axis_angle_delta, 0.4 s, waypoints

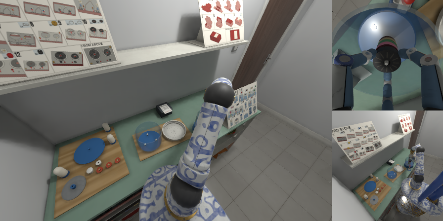R 341 -449 1008, 0 0 -100, 94 34 0, 48, tips 0 -31 146, 27 16 146, -29 17 146. Base. Camera 11 110 1623, 63 -36 -69, -50 -87 0

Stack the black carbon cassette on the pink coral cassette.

position: 0.0 0.0 -1.2; rotation: -0.87 -0.50 -0.06 0.1; gripper: 4.5; thumb: 0.0 -0.1 0.0; index: 0.1 0.0 0.0; middle: -0.1 0.0 0.0
base: 0.0 0.0 0.0
